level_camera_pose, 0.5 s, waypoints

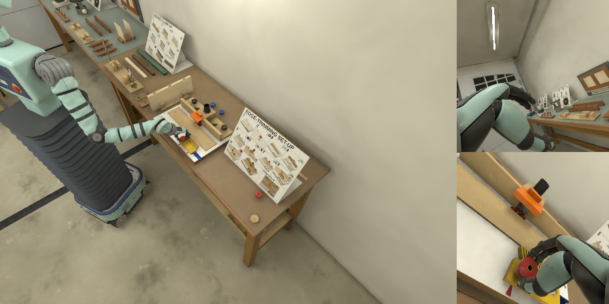R -261 1118 948, 1 100 0, 88 0 48, 28, tips 13 20 104, 21 61 105, 5 60 105. L -1364 929 1527, 23 61 76, 27 71 -65, 60, tips 12 -3 104, 18 -76 105, 4 -76 105. Base. Camera 1182, 0 80 61, 100 0 0
R435780487501600500588500548028t500500500i500500500m500500500 L159732632523561576527571435060t500500500i500500500m500500500 B500500500

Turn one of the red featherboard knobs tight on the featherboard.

R435779487501600500592499539013t504533485i496480494m500482493 L159732632523561576527571435061m500499500
